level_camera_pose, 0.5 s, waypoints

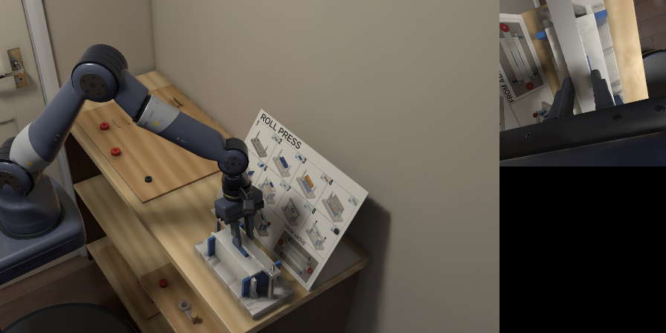R 29 991 930, 15 97 -20, -81 0 -58, 26. Base. Camera 1122, 3 63 77, 100 -4 0
R507748483515597480419500442026 B500500500

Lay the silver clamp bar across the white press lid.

R507749483515597480419500442000
